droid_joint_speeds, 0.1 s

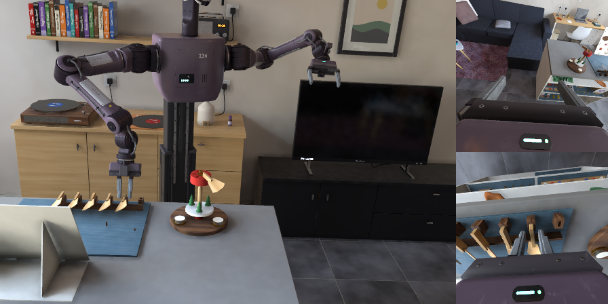R joints 83 72 -118 113 -48 -28 141, 419 -341 51, 28 -10 -96, 32 95 0, 26. L joints 104 139 -72 109 -75 41 -122, 274 551 420, 79 -30 -53, -32 -95 5, 110. Torso joints 894. Base. Camera 2029 -567 855, -87 34 -36, 34 94 5

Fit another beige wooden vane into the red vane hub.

[0.00, 0.00, 0.00, 0.00, 0.00, 0.00, 0.00, 1.00, 0.00, 0.00, 0.00, 0.00, 0.00, 0.00, 0.00, 0.00, 0.000, 0.000, 0.000, 0.00]
